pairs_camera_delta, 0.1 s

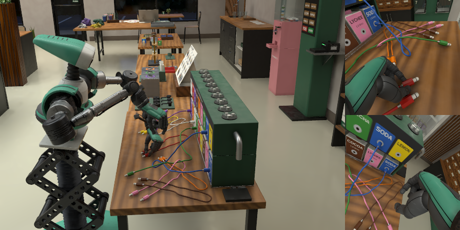R -60 71 1530, 3 94 35, 99 2 -14, 14, tips 15 27 124, 15 67 125, 6 43 74, -10 40 66, -22 39 60. L -125 205 1880, -30 95 0, -68 -21 70, 4, tips 18 -31 124, 16 -56 125, 7 -44 64, -10 -41 57, -22 -41 52. Base. Camera 875, -2 -93 -36

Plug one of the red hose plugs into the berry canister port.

R: position x=+1 y=+0 z=+0 grip=+1 thumb thumb_x=+0 thumb_y=+0 thumb_z=+0 index index_x=+0 index_y=+0 index_z=+0 middle middle_x=+0 middle_y=+0 middle_z=+0 ring ring_x=+0 ring_y=+0 ring_z=+0 little little_x=+0 little_y=+0 little_z=+0 | L: position x=-1 y=-1 z=+1 rotation rx=+0.0 ry=-0.5 rz=-0.2 grip=-4 thumb thumb_x=+1 thumb_y=-29 thumb_z=-12 index index_x=+5 index_y=+28 index_z=-15 middle middle_x=+0 middle_y=-1 middle_z=-1 ring ring_x=+0 ring_y=+0 ring_z=+0 little little_x=+0 little_y=+0 little_z=-1 | base forward=+0 left=+0 turn_left=+0.0
